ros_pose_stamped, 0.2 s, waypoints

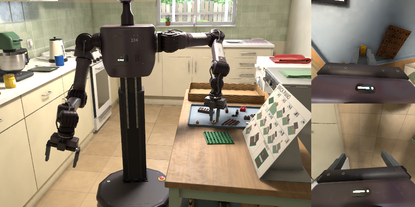R 528 -302 -16, -1 -27 -96, 8 96 -27, 110. L 221 456 24, 0 0 -100, 56 83 0, 23. Base. Camera 1653 50 623, -94 6 -33, 6 100 -2
right_pose: {position: {x: 0.5284, y: -0.3018, z: -0.0163}, orientation: {x: -0.038, y: -0.990, z: 0.135, w: 0.002}}
right_gripper: {position: 0.1100}
left_pose: {position: {x: 0.2208, y: 0.4565, z: 0.0243}, orientation: {x: 0.291, y: 0.957, z: 0.000, w: 0.001}}
left_gripper: {position: 0.0230}
base: {forward: 0.0000, left: 0.0000, turn_left: 0.000}

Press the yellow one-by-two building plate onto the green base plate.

right_pose: {position: {x: 0.5282, y: -0.3019, z: -0.0161}, orientation: {x: -0.039, y: -0.990, z: 0.134, w: 0.001}}
left_pose: {position: {x: 0.2208, y: 0.4561, z: 0.0242}, orientation: {x: 0.291, y: 0.957, z: -0.001, w: 0.000}}
left_gripper: {position: 0.0130}
base: {forward: 0.0000, left: 0.0002, turn_left: 0.000}
